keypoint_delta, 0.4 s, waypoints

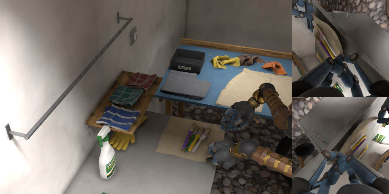R 400 1248 1425, -68 72 -18, -73 -63 25, 0, tips 0 -1 173, -26 0 109, 0 14 180, 16 0 140. L 307 1235 1225, -33 72 62, 77 58 -26, 0, tips 0 1 172, -27 0 110, 0 -13 180, 15 0 140. Base. Camera 2206, -1 59 81, 100 1 0

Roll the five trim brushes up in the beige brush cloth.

R485477502518512499516515500t500500500i500500504m500489494r507500489 L490486504512507493511510494t500500500i500500504m500510494r506500490
